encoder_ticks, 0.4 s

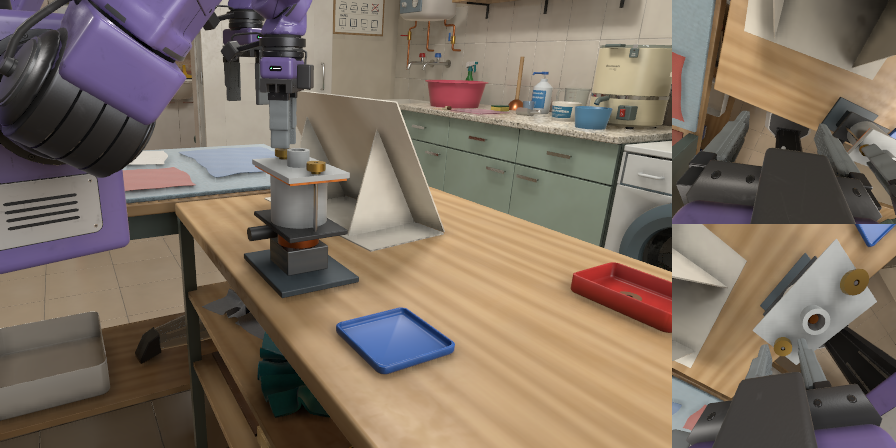R joints 147 20 51 108 -17 -83 132, 421 -62 208, 0 -1 -100, -76 -65 0, 39. L joints 155 19 34 95 -4 -89 61, 491 146 259, 0 0 -100, 0 -100 0, 94. Torso joints 672. Base. Camera -65 -711 328, 65 70 -31, 74 -68 2
3721,2281,2630,3274,1859,1104,3553,39,3807,2260,2437,3124,2007,1032,2747,94,672,0,0,2048

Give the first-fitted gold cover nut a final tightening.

3852,2458,2601,3324,1939,917,3555,79,3807,2261,2437,3123,2008,1031,2747,94,672,0,0,2048
